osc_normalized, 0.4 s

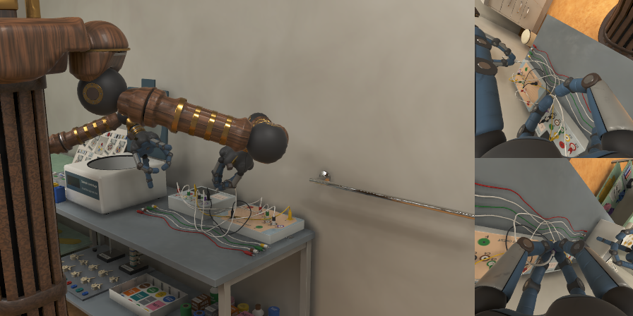R 617 -136 212, -13 54 -83, 32 81 48, 5, tips 0 -13 177, 11 1 179, 0 11 178, -14 1 179. L 543 115 234, 0 -71 -70, -98 14 -14, 12, tips 0 16 163, 144 0 160, 0 -16 163, -145 0 158. Base. Camera -650 -1413 755, 71 66 -24, 68 -73 -1

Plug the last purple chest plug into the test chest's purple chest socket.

[0.415, -0.404, -0.092, -0.295, -0.279, 0.690, 1.00, 0.000, 0.000, 0.000, 0.000, 0.000, 0.000, 0.000, 0.000, 0.000, 0.000, 0.000, 0.000, -0.102, 0.532, 0.205, -0.004, -0.499, -0.498, 0.87, 0.000, 0.000, 0.000, 0.000, 0.000, 0.000, 0.000, 0.000, 0.000, 0.000, 0.000, 0.000, 0.000, 0.000, 0.000]
